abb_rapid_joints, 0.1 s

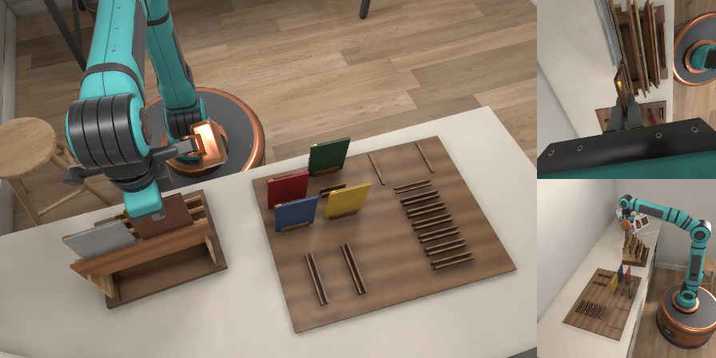R joints 18 2 80 0 98 -100, 637 -190 309, 0 0 -100, -99 14 0, 6. Base. Camera 998 -154 930, -45 23 -86, 47 88 -1
MoveAbsJ [18.3,2.1,79.7,0.1,98.0,-100.0], vmax, fine, tool0;
g_MoveTo 6.1;
Set_base [0.0,0.0,0.0];

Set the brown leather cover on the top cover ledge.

MoveAbsJ [18.4,2.0,80.8,0.1,97.0,-100.1], vmax, fine, tool0;
g_MoveTo 0.1;
Set_base [-0.1,0.0,0.0];
